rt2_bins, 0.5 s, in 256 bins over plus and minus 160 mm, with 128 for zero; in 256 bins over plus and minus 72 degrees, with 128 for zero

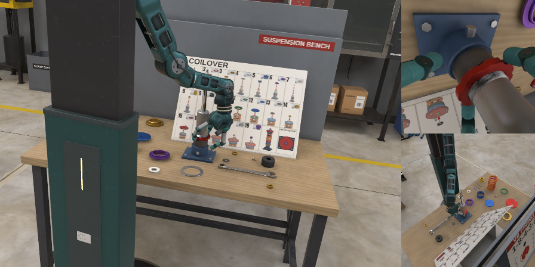R 423 -183 83, 14 48 -87, 25 83 50, 81, tips 0 -42 152, 46 27 153, -44 26 153. Base. Camera -982 -560 692, 89 26 -37, 31 -95 9

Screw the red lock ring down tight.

0 119 134 128 128 128 72 152 128 134 127 120 124 126 136 124 127 128 128 128
